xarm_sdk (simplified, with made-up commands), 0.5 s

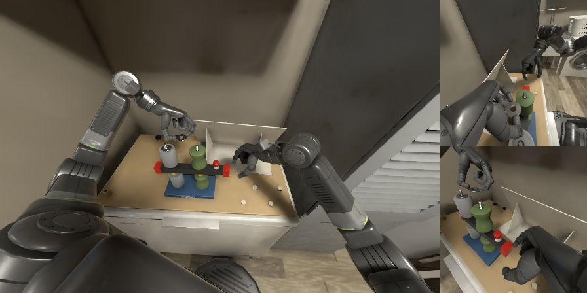R 389 105 1061, -32 39 -87, 77 64 0, 32, tips 16 15 124, 15 79 125, 6 43 74, -10 40 66, -22 39 59. L 365 308 1145, -33 -36 -87, -74 67 1, 19, tips 17 -23 107, 17 -69 108, 6 -45 63, -10 -43 56, -22 -42 51. Base. Head 23 44. Camera 67 35 1481, 66 28 -70, 40 -92 0
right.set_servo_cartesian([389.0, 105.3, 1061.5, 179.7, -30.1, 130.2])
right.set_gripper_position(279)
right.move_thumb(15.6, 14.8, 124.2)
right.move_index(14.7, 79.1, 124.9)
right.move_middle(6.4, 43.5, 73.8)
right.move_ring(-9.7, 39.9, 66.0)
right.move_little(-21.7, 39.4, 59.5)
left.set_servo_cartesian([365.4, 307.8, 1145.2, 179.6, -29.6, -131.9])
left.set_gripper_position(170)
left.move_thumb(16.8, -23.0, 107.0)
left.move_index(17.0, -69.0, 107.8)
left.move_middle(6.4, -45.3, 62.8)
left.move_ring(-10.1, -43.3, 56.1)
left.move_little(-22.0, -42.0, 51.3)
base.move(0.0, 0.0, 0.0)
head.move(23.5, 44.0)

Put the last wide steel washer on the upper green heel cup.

right.set_servo_cartesian([389.2, 105.2, 1061.5, 179.7, -30.1, 130.2])
right.set_gripper_position(281)
right.move_thumb(16.1, 14.6, 124.7)
right.move_index(14.7, 79.2, 124.9)
right.move_middle(6.4, 43.5, 73.9)
right.move_little(-21.6, 39.4, 59.6)
left.set_servo_cartesian([362.9, 249.5, 1145.4, 180.0, -29.9, -139.7])
left.set_gripper_position(34)
left.move_thumb(15.8, -25.5, 105.5)
left.move_index(18.0, -64.1, 106.3)
left.move_middle(6.4, -45.3, 62.7)
left.move_ring(-10.2, -43.5, 55.7)
left.move_little(-22.0, -42.1, 50.3)
base.move(0.0, -0.1, 0.0)
